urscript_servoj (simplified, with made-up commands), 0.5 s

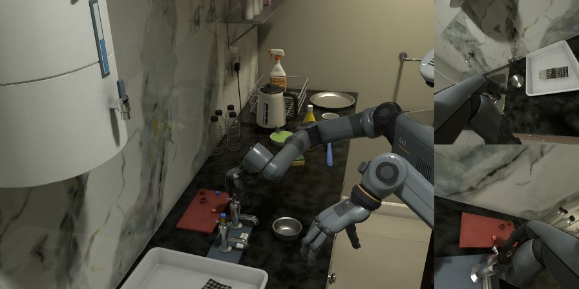R joints 51 48 -49 100 35 -114 111, 618 -255 1004, 0 0 -100, 39 -92 0, 9, tips 17 29 123, 25 64 124, 6 45 63, -14 43 57. L joints 32 75 1 126 72 -97 43, 523 307 1208, 0 0 -100, -100 0 0, 96, tips 17 13 122, 29 -106 123, 6 -107 125, -18 -107 121. Torso joints 684. Base. Camera 890 1053 1895, -14 -88 -46, -98 19 -5
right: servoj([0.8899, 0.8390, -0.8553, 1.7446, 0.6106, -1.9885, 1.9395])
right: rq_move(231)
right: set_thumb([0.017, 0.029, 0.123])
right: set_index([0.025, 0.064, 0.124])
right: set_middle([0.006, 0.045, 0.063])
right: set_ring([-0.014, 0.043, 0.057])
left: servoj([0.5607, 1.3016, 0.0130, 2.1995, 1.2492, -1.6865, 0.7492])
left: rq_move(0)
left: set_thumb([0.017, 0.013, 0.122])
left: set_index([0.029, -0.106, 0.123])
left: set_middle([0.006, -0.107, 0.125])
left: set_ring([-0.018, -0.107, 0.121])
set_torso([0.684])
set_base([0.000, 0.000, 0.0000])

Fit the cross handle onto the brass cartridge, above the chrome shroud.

right: servoj([1.0566, 0.8715, -1.0317, 1.6721, 0.8463, -2.0309, 2.2350])
right: rq_move(255)
right: set_thumb([0.019, 0.038, 0.120])
right: set_index([0.024, 0.055, 0.122])
right: set_middle([0.006, 0.045, 0.064])
right: set_ring([-0.013, 0.043, 0.057])
left: servoj([0.5610, 1.3014, 0.0125, 2.1983, 1.2492, -1.6861, 0.7486])
set_base([0.000, 0.000, 0.0003])
